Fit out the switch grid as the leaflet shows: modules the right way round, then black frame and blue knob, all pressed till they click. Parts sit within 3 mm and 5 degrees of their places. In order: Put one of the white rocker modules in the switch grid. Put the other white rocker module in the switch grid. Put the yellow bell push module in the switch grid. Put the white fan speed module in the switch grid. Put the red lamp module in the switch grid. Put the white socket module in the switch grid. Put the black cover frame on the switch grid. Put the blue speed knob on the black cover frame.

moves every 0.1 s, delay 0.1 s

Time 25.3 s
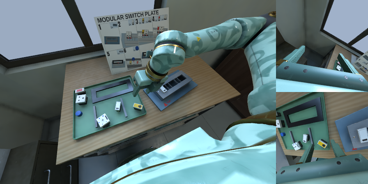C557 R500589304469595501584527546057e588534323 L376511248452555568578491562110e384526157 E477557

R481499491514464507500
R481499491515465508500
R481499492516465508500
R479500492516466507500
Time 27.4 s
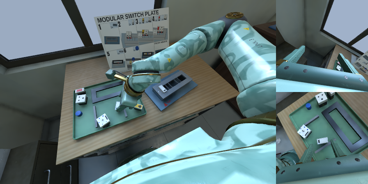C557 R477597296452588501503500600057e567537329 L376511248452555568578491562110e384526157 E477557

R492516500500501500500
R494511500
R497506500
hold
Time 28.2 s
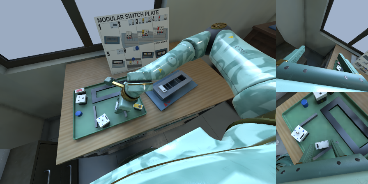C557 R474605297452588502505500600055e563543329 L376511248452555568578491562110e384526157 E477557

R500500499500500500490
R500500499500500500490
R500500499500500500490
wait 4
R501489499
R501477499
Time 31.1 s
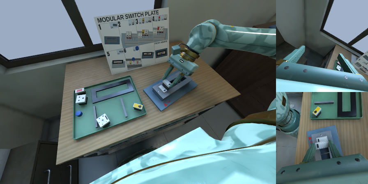C557 R534590320460587473443499582043e619535299 L376511248452555568578491562110e384526157 E477557

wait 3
R501501500
R501503501
R502505501501501499500
R501505501
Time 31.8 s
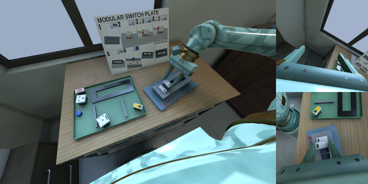C557 R534590321460587473443500582043e619535299 L376511248452555568578491562110e384526157 E477557

R501504500
R500504500
R500505499
R500505500
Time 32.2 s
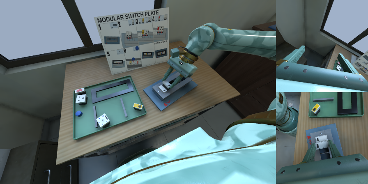C557 R535593321460588474444499583043e619535299 L376511248452555568578491562110e384526157 E477557

R501505500
R501505500
R501505500
R501506501
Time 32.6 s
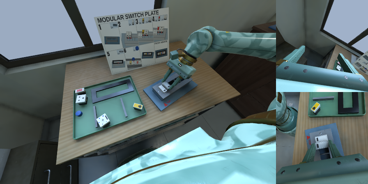C557 R535595321460588474444499583043e619536299 L376511248452555568578491562110e384526157 E477557

R500507501
R500506500
R500506500
R500508500
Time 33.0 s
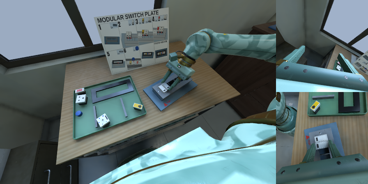C557 R534597321460588474444499583043e618536300 L376511248452555568578491562110e384526157 E477557

R500509500
R500510500
R500509500500500500500
R500509500
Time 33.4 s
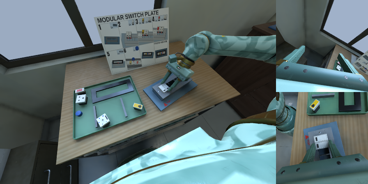C557 R534598321460588474444500583043e618537300 L376511248452555568578491562110e384526157 E477557

R500512500
R500500500
hold
hold
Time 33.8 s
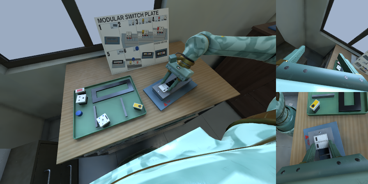C557 R535598321460588473444500583043e618537300 L376511248452555568578491562110e384526157 E477557

hold
hold
hold
R500500500500500500514
hold
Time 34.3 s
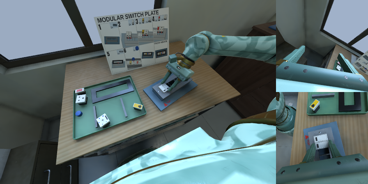C557 R534598321460588474444500583043e618537300 L376511248452555568578491562110e384526157 E477557

hold
hold
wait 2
R503490501
R504479501501501499500
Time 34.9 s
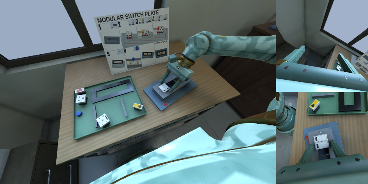C557 R534598321460588474444500583057e618537300 L376511248452555568578491562110e384526157 E477557

R496475495504507493500
R487479489507514486500
R484488489510520480500
R487496491511526478500
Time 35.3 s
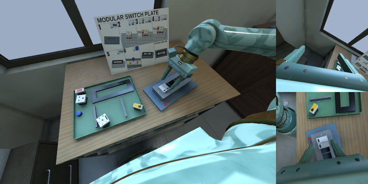C557 R533589319467593482453500588057e617534301 L376511248452555568578491562110e383526157 E477557

R488499491509531480500
R488500489507534484500e461487532
R486501488504536489500e461491528
R485501487503538493500e464494523
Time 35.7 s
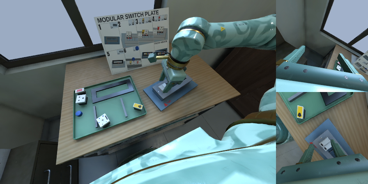C557 R528588315490599501487497599057e603530314 L376511248452555568578491562110e384526157 E477557

R485500487502538497500
R484500486502539500500
R483501486501539502500
R483501486502538503500
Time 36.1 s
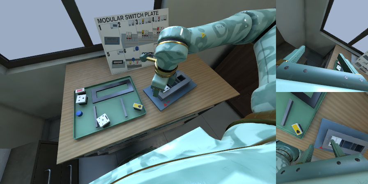C557 R520589309502600508548492587057e589530323 L375512249452555568578491562110e384526157 E477557

R484500487504538503500
R484500487506537502500
R483500488510537503500
R484500490513536503500
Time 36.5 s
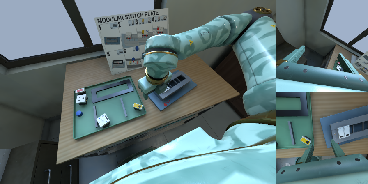C557 R513590304504599512587491548057e576533327 L375512249452555568578491562110e384526157 E477557

R484499490515536504500
R483499488516534505500e445492504
R478501484514530506500e439485498
R474504482512525506500e440484494
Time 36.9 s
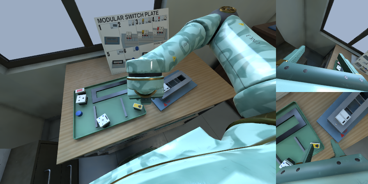C557 R506589299509595530600492495057e555532330 L375511248452555568578491562110e383526157 E477557

R480508488507515504500e459490492
R490511496502506502500e483499496
R497508500
hold
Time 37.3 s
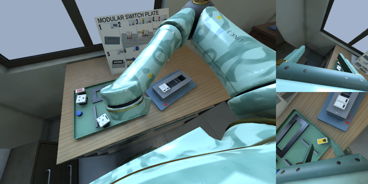C557 R498593294512592538596500471057e537528327 L375511248452555568578491562110e384526157 E477557

R500500499
hold
hold
hold
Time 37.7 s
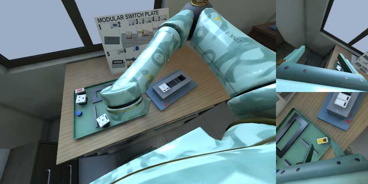C557 R497593294512592537596500471057e537528327 L375511248452555568578491562110e384526157 E477557

hold
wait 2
R501508502
R502516504
R503521506
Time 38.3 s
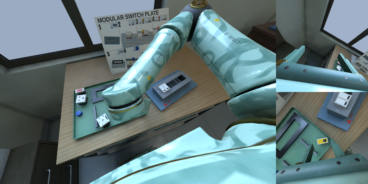C557 R497595294512592537596500471057e538529327 L376511248452555568578491562110e384526157 E477557

R503522507e505509502
R502518506e503504501
R501512505e501501500
R501506503e501500500
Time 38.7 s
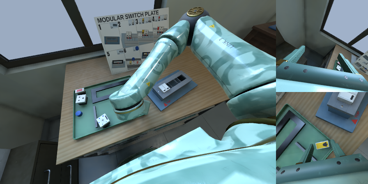C557 R498604297512592537596500471057e539533328 L376511248452555568578491562110e384526157 E477557

hold
hold
R500500499500500500460
R500500499500500500460
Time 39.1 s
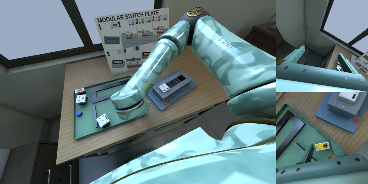C557 R499605298512592538596500471057e539533328 L376511248452555568578491562110e384526157 E477557

R500500500500500500460
R500499500500500500490
R500499500500500500490
R500500500500500500490
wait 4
R500490499
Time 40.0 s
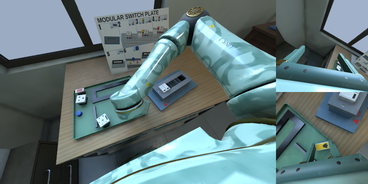C557 R498605298512592537596500471043e539533328 L376511248452555568578491562110e384526157 E477557

R500480499
R502468500
R505460502500501500500
R514459509500505501500
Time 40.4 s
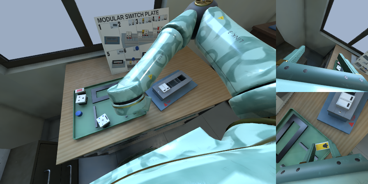C557 R499595298511592537596500471043e541528328 L376511248452555568578491562110e384526157 E477557

R526467516500511502500
R537479523500518501500
R542492526499523500500
R544498528498526498500
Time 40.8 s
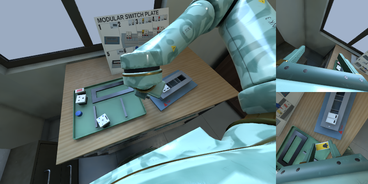C557 R511583306516593534588502453043e557520328 L376511248452555568578491562110e384526157 E477557

R544500528498526497500
R545500528500525497500
R544501527502523498500
R539506524502516499500
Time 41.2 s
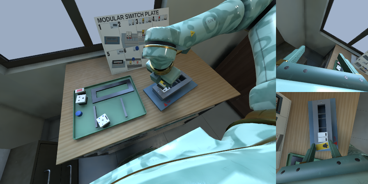C557 R529583318529593524565499424043e580521325 L376511248452555568578491562110e384526157 E477557

R533511521502509500500
R520515513502504500500
R508516506
R502510501
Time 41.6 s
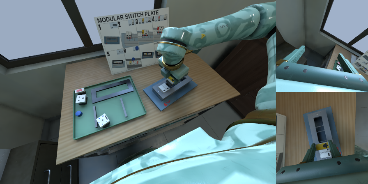C557 R540588325532592522556500417043e594524319 L376511248452555568578491562110e383526157 E477557

hold
hold
R500500500
hold
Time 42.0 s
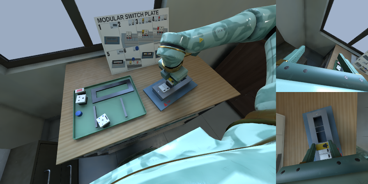C557 R541590325532592522556501417043e594526320 L376511248452555568578491562110e384526157 E477557

hold
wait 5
R500501499
R500503499
R500505499
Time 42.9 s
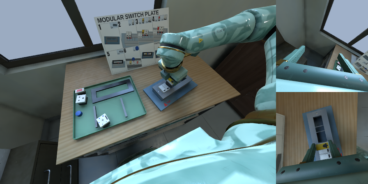C557 R541591325532592522556501417043e594526320 L376511248452555568578491562110e384526157 E477557

R500505499
R500505500
R500505500
R501505500
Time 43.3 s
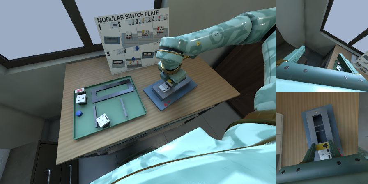C557 R541593325532592522556501417043e593527320 L376511248452555568578491562110e384526157 E477557

R501505499
R500506500
R500506500
R500505500
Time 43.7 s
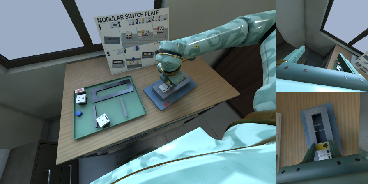C557 R541595325532592522556500417043e593528320 L376511248452555568578491562110e384526157 E477557

R500506500
R500506500
R500506500
R500507500
